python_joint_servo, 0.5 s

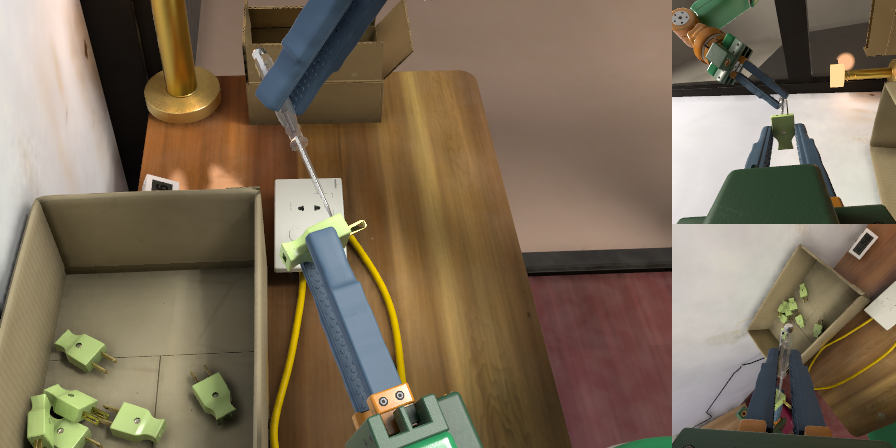R joints 95 50 -50 109 86 -99 -68, 428 -150 305, 56 26 -79, -63 -48 -61, 12. L joints 15 -3 -3 103 95 -62 -158, 410 -45 261, 32 -90 31, 10 -30 -95, 25. Torso joints 414. Camera 423 257 642, -4 -66 -75, -100 5 1
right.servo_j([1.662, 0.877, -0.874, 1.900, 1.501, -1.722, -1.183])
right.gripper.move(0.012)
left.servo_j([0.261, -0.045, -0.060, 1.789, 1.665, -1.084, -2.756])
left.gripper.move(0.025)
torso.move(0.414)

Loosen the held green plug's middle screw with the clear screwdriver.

right.servo_j([1.660, 0.869, -0.876, 1.912, 1.502, -1.721, -1.166])
right.gripper.move(0.000)
left.servo_j([0.261, -0.048, -0.063, 1.789, 1.663, -1.080, -2.756])
left.gripper.move(0.000)
